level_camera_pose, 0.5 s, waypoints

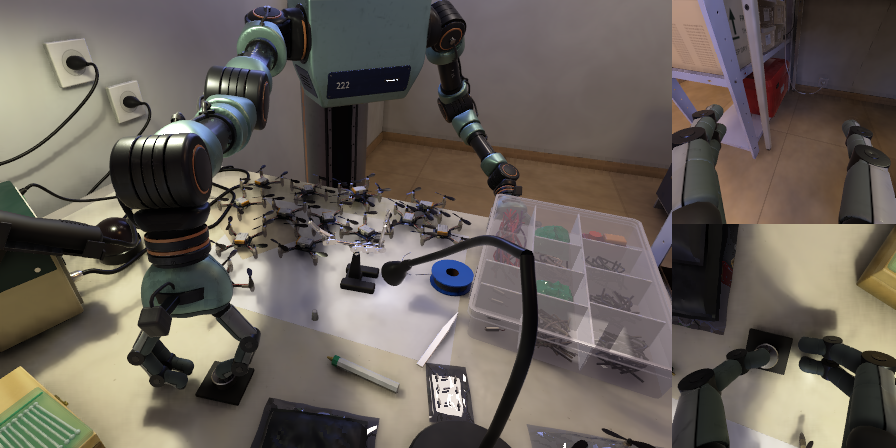R -151 377 262, 5 96 -28, -100 4 -6, 28, tips 0 -23 131, 12 22 131, -12 22 131. L 476 591 818, -12 33 -94, -99 3 14, 126, tips 0 75 145, 12 -74 147, -12 -74 147. Camera 1134, 0 55 84, 100 1 0
R462594315505596472400504494028t500500500i500500500m500500500 L619648455488533406401503514126t500500500i500500500m500500500

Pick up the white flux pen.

R462591315504596473400502494030t500499500m500499500
